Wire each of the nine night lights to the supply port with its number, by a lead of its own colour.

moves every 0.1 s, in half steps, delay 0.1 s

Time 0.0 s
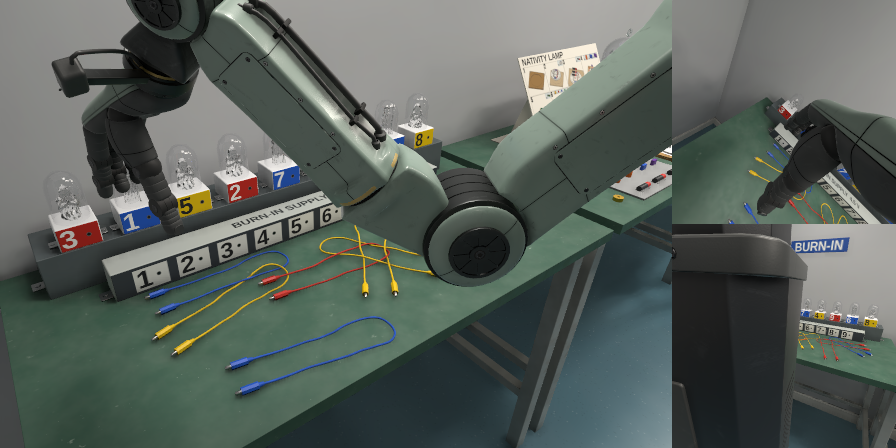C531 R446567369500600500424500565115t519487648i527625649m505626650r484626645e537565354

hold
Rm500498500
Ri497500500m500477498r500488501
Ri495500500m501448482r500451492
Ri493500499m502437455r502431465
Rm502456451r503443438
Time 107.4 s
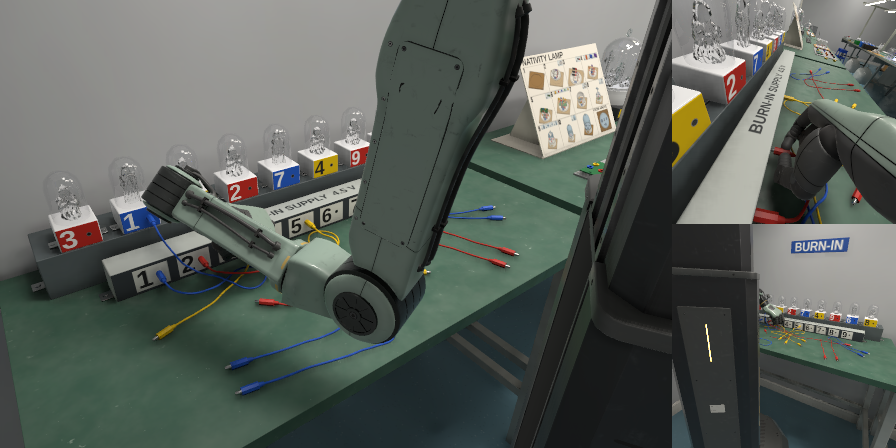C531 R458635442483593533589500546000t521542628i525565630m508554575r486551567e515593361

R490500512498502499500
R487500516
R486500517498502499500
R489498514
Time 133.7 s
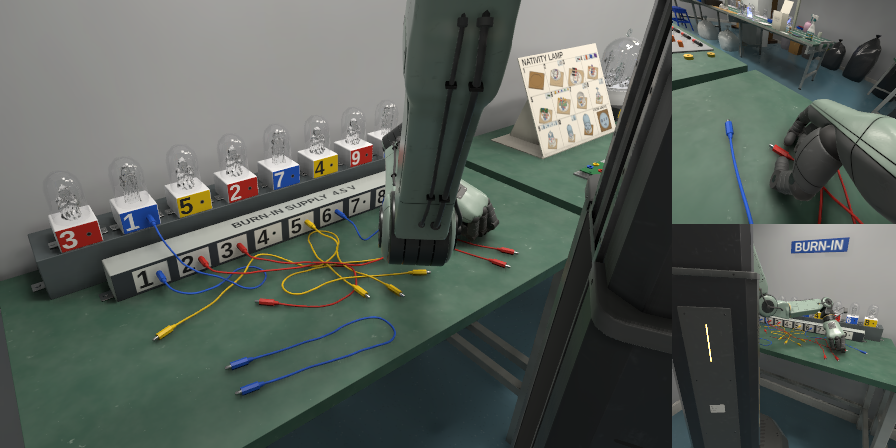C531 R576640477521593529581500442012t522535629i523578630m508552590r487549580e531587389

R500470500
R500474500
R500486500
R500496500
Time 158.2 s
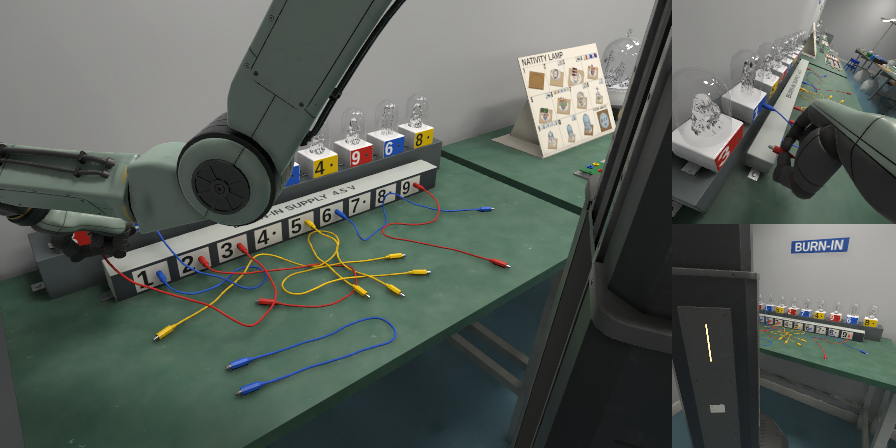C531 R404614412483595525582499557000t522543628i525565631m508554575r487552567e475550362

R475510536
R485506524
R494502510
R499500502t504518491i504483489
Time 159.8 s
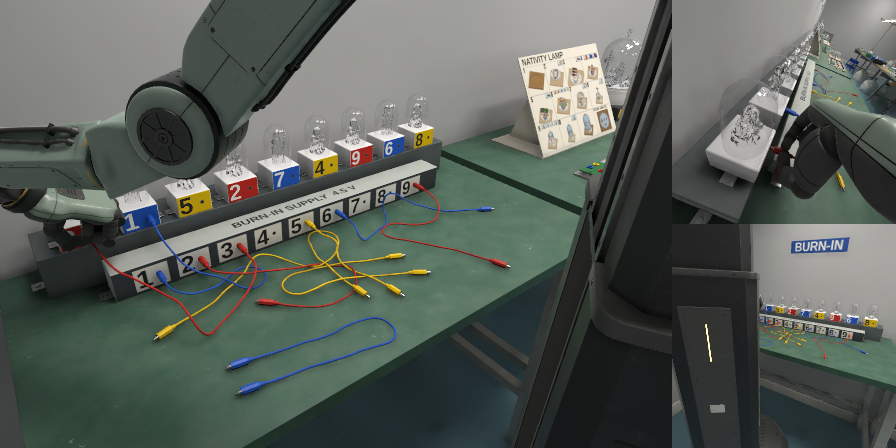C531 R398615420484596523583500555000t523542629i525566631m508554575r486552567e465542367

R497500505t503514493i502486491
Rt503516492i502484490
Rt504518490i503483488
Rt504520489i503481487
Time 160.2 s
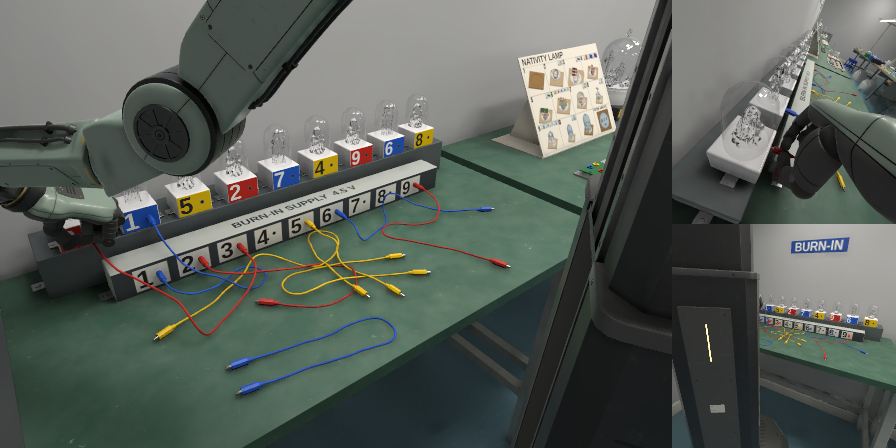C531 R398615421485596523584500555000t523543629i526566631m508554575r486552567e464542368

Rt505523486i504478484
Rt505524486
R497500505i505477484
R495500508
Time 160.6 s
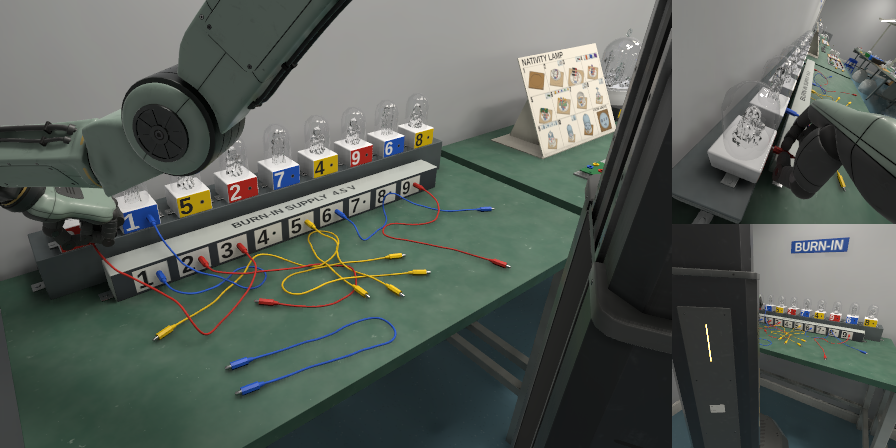C531 R398615421485596523583500555000t522543628i525565631m508554575r486552567e464542368

R492500512498502499500
R490500515
R488500518498502499500
R489500514
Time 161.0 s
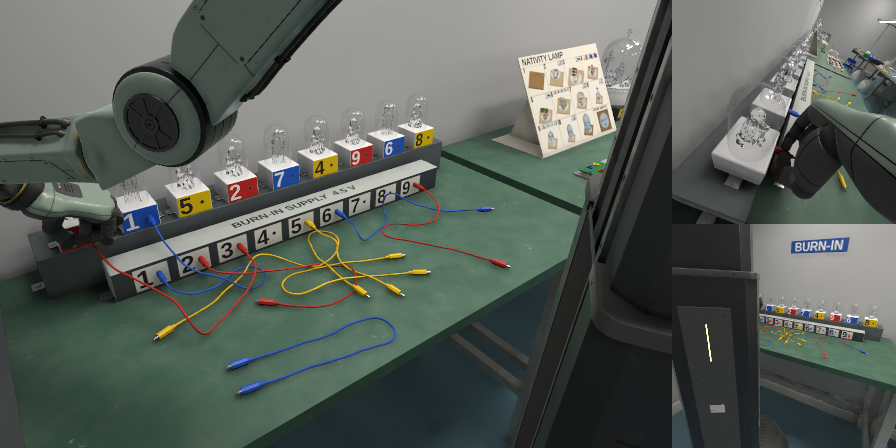C531 R397616422486596522584500554000t522543628i525565631m508554575r486552567e462539369

R489498514499502502500t504524486
R487496513
hold
hold
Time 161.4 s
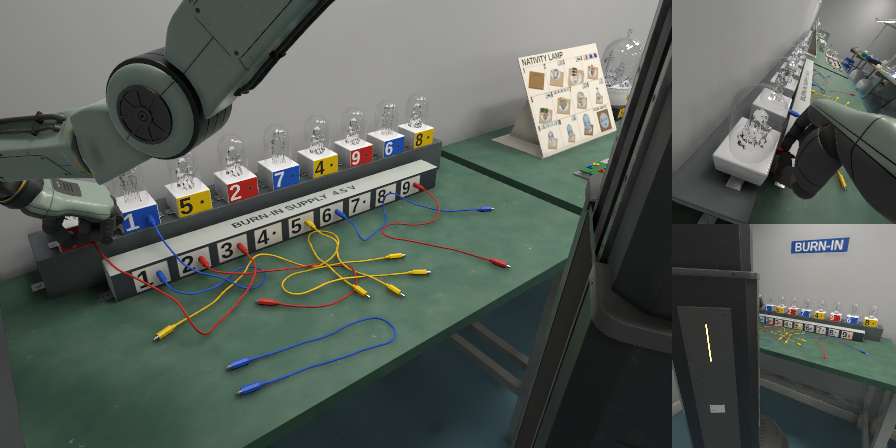C531 R397615422486597522585500553000t520543628i525566632m508554575r486552567e460538370

R488496511
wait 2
R493498507
R501500503t504518490i504481488
Rt501506497i501493496
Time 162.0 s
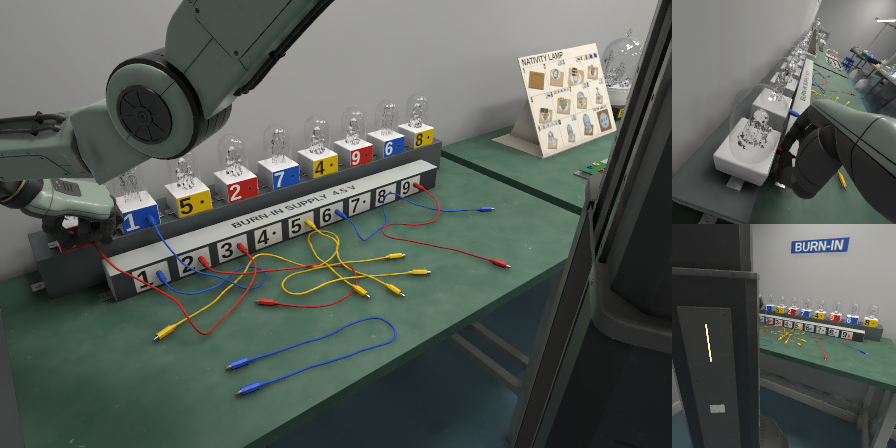C531 R397615422486596522585500553000t520544628i525566632m508554575r486552567e461538370

Rt499500500i500501500
Rt500499500
Ri500501500
Rt501499500i500501500
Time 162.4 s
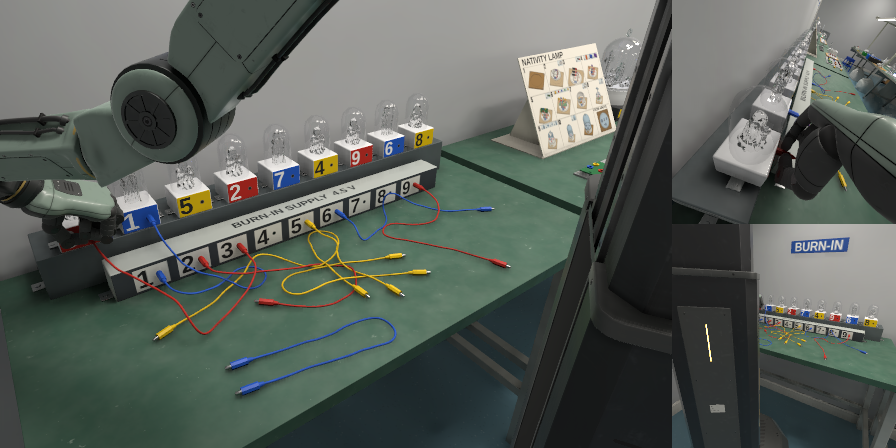C531 R397615422485596522585500553000t519542629i524567632m508554575r486552567e461539369

R500502500t501498500i500503500
Rt502493500i499509499m500499504r500499503
Rt502489501i498511499m500498508r500497507
Rt502493500i499507499m500499510r500497508
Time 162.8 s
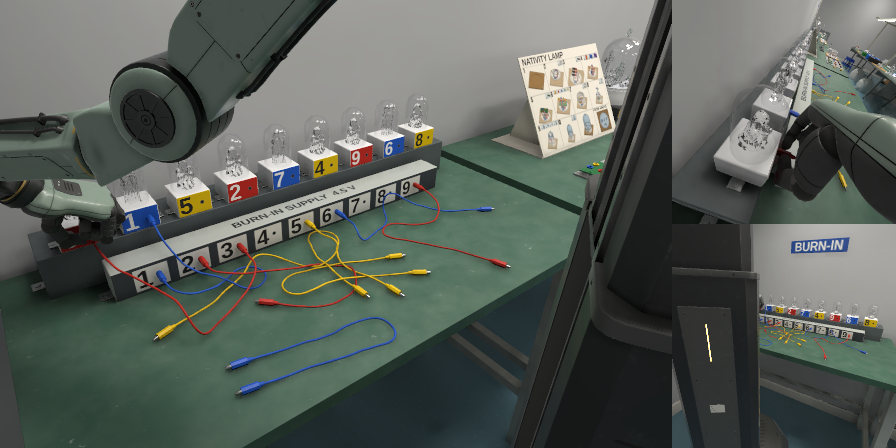C531 R397615422486596522585500553005t520538629i524571631m508553576r487551568e461539370

Rt501499500m500500507r500498507
Rt501503500m499500506r500500505
R501498498
R504490493m500500502r500500502
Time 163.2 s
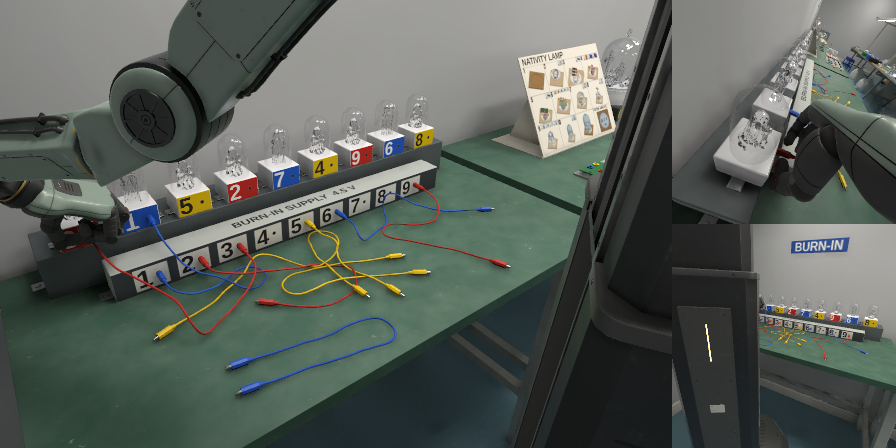C531 R397615422486597522585500553013t522533629i523578630m508552587r487548577e461539370

R511480486
R518476476
R522478469
R520484472
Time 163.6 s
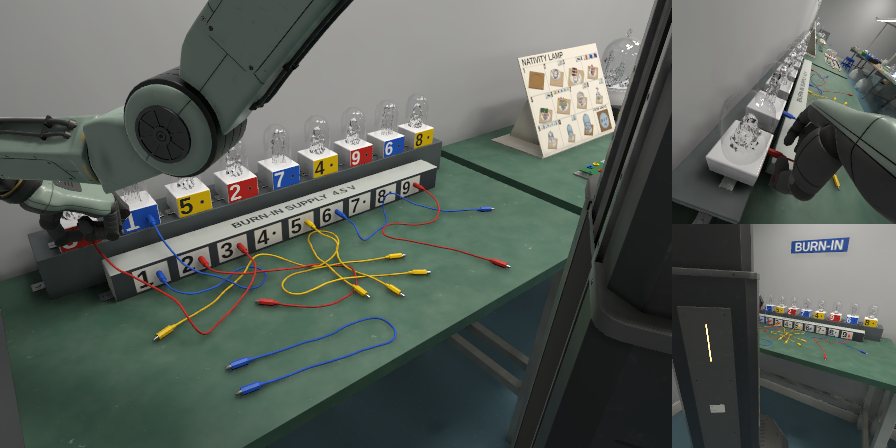C531 R399612419486597522585501553012t522535629i523578631m508552589r487548579e466543367

R516488479
R509494489
hold
hold
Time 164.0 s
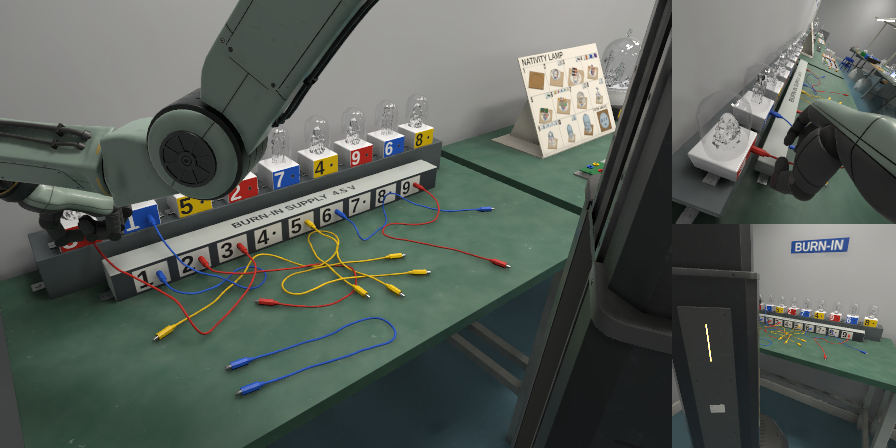C531 R402609415485596522585501553012t522535629i523578631m508552589r487548579e471547365

hold
R507498497500488500500
R515498495500476500500
R525498495502464501500
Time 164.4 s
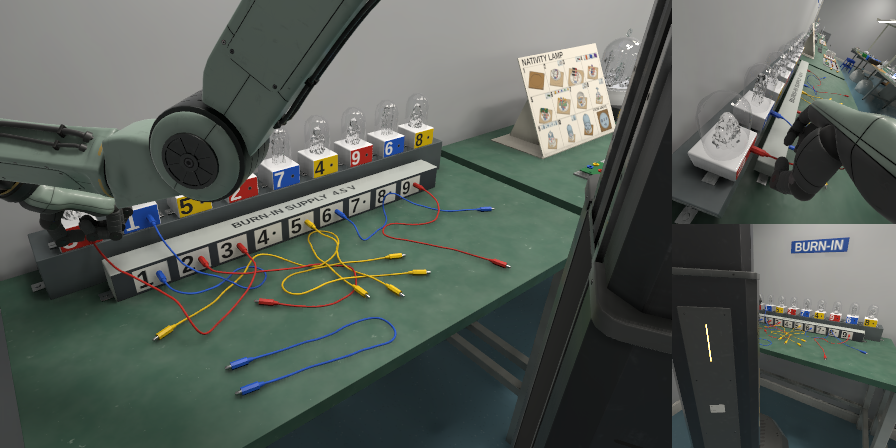C531 R403609414485597521582500557012t522535629i523578631m508552589r487548579e472548364

R529496495502454501500
R535498494503446502500
R538500493502442504500
R540500493502438504500
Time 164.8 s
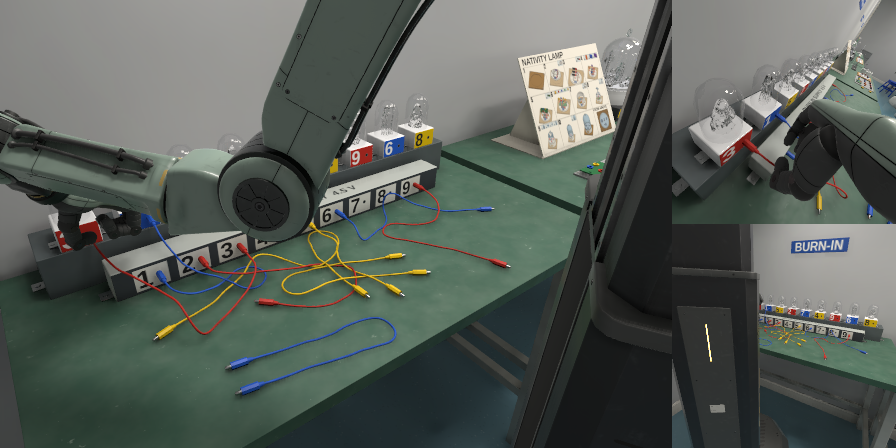C531 R409608413478596516559500581012t522535629i523578630m508552589r487548579e491558360

R540498493502436504500
R539500492501436503500
R538502493501438503500
R535502494502442504500
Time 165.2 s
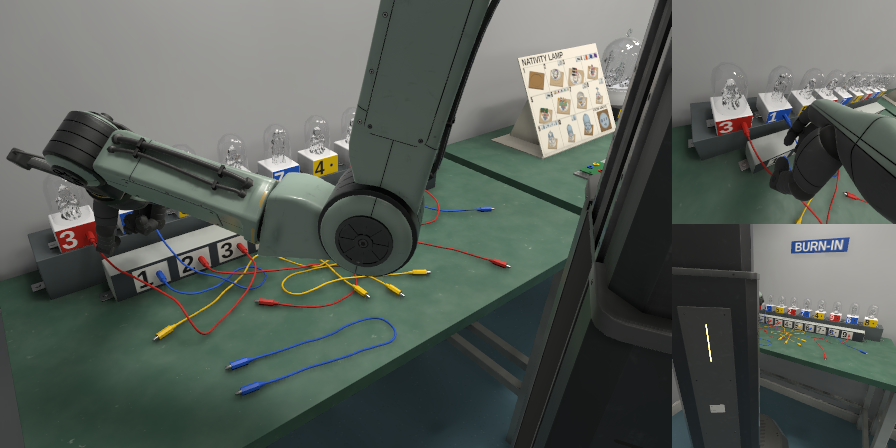C531 R417608411471596503514501599012t522535629i523578630m508552589r487548579e516565356

R533504493500444504500
R530506493498448503500
R529506495500452504500
R527508496501454503500
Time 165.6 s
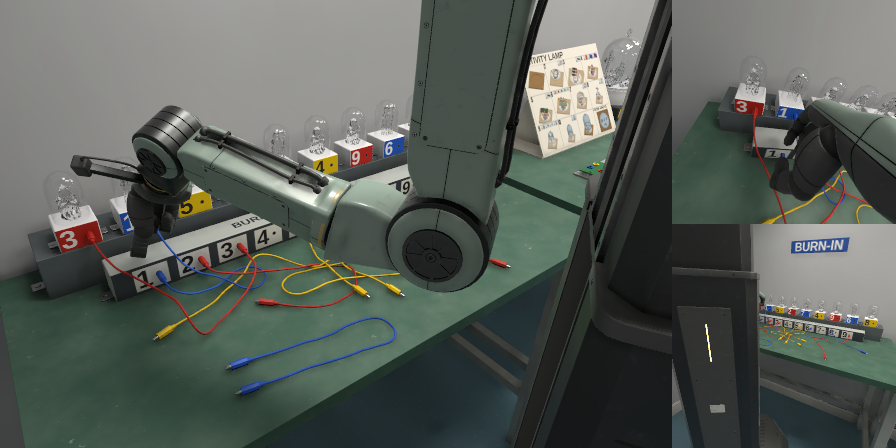C531 R424608409470595490471501596012t522535629i523578630m508552589r487548579e532566351

R524508496499456502500
R524510496499456502500
R525510497499456502500
R527512496499456502500
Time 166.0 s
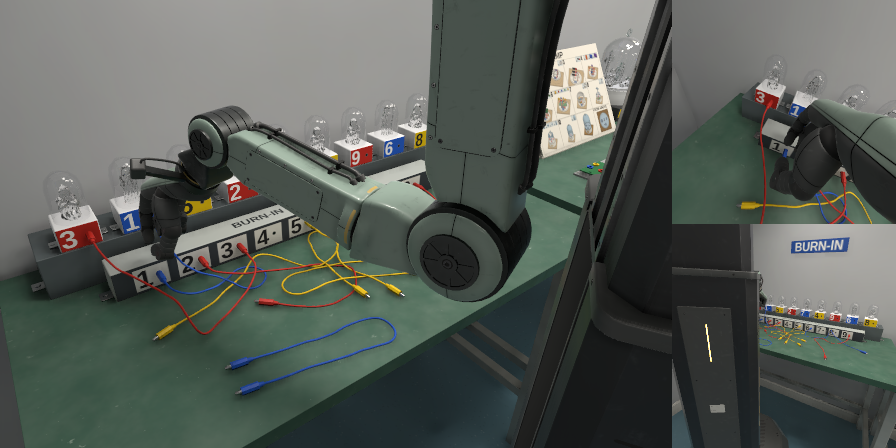C531 R430610407474594480440500580012t522535629i523578630m508552589r487548579e536565347

R525510495499454502500
R525516495497452501500
R527530496497450501500
R523546498497458501500
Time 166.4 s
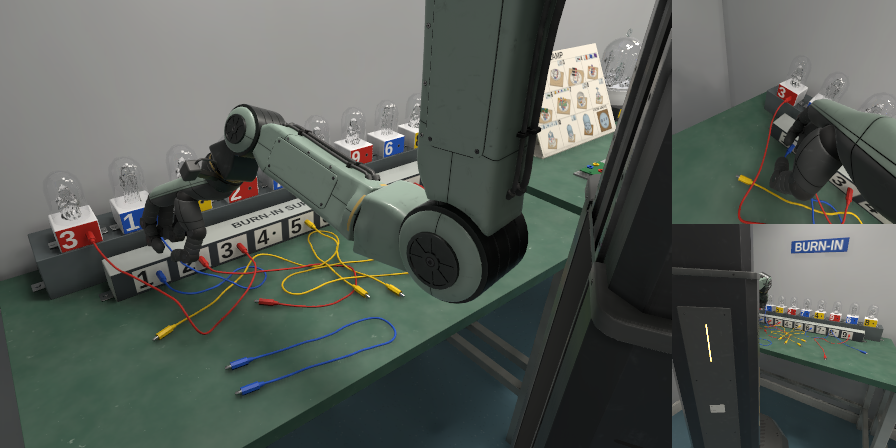C531 R436613406481594471416500554012t522535629i523578630m508552589r487548579e534566347

R514562500498476499500
R508564503500492500500
R503554502
R502536501
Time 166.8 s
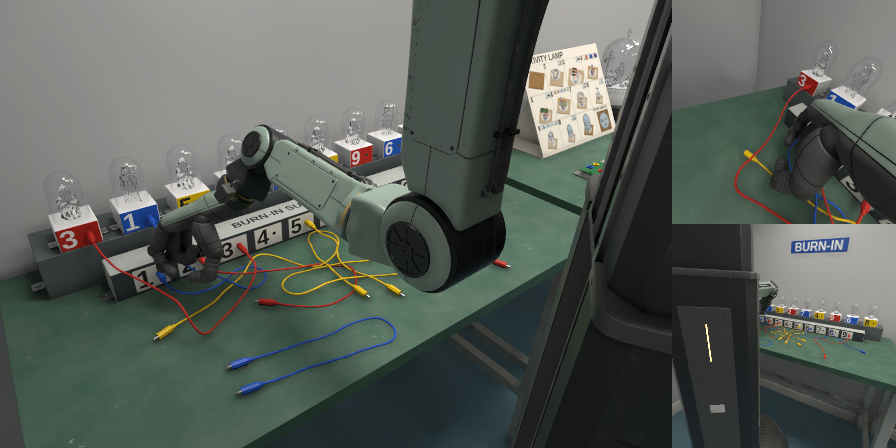C531 R440627405487593466407500536012t522535629i523578630m508552589r487548579e530566351

R502516501
hold
hold
hold
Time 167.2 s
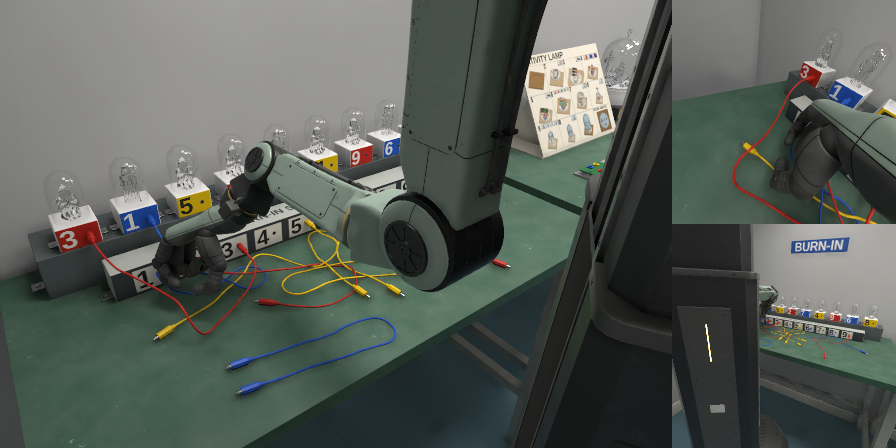C531 R440630406487593467407500536012t522535629i523578630m508552589r487548579e530566351

R494508484500504500500
R486516467500510500500
R481522452500514500500
R479526448500514500500
